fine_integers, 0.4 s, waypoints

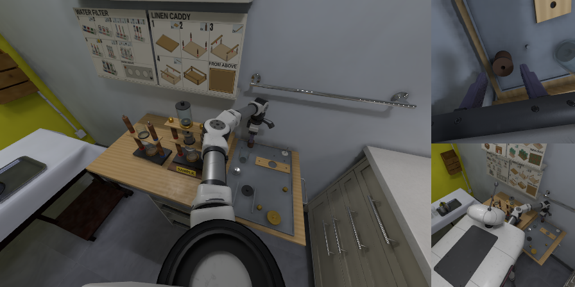R 892 -174 54, 0 -1 -100, -95 32 0, 56. Base. Head 4 47. Camera 249 6 672, 68 5 -73, 7 -100 0
89191,-17386,5393,18305,-25461,87,5551,0,0,0,706,8203

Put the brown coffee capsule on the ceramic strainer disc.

89229,-17542,1705,18308,-25457,96,5552,0,16,2,690,8193
